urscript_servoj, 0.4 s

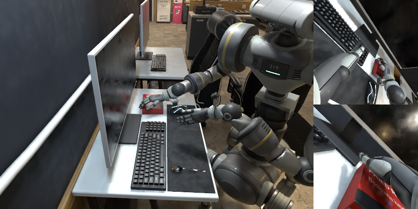R joints -30 23 34 119 -7 -28 55, 356 -528 744, 32 -26 -91, 72 -56 41, 9, tips 58 73 73, 24 92 100, 5 97 107, -15 92 102, -36 80 87. L joints 45 9 -72 122 -150 53 -66, 342 -251 893, -47 -88 -10, -74 33 59, 25, tips 47 -87 63, 22 -121 81, 3 -128 86, -15 -122 82, -33 -101 75. Torso joints 173. Camera 990 206 1380, -58 -62 -52, -73 68 1
servoj([-0.5230, 0.3980, 0.5960, 2.0820, -0.1188, -0.4818, 0.9670]) # right
rq_move(227) # right
set_thumb([0.058, 0.073, 0.073]) # right
set_index([0.024, 0.092, 0.100]) # right
set_middle([0.005, 0.097, 0.107]) # right
set_ring([-0.015, 0.092, 0.102]) # right
set_little([-0.036, 0.080, 0.087]) # right
servoj([0.7923, 0.1626, -1.2521, 2.1234, -2.6257, 0.9294, -1.1465]) # left
rq_move(176) # left
set_thumb([0.047, -0.087, 0.063]) # left
set_index([0.022, -0.121, 0.081]) # left
set_middle([0.003, -0.128, 0.086]) # left
set_ring([-0.015, -0.122, 0.082]) # left
set_little([-0.033, -0.101, 0.075]) # left
set_torso([0.173])

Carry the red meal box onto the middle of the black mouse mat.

servoj([-0.5358, 0.4077, 0.5961, 2.0811, -0.0988, -0.4738, 0.9717]) # right
rq_move(221) # right
set_thumb([0.058, 0.073, 0.072]) # right
set_index([0.025, 0.094, 0.100]) # right
set_middle([0.005, 0.104, 0.104]) # right
set_ring([-0.016, 0.098, 0.099]) # right
set_little([-0.034, 0.077, 0.088]) # right
servoj([0.7938, 0.1549, -1.2545, 2.1128, -2.6209, 0.9220, -1.1500]) # left
set_index([0.022, -0.121, 0.082]) # left
set_middle([0.003, -0.128, 0.087]) # left
set_little([-0.033, -0.103, 0.072]) # left
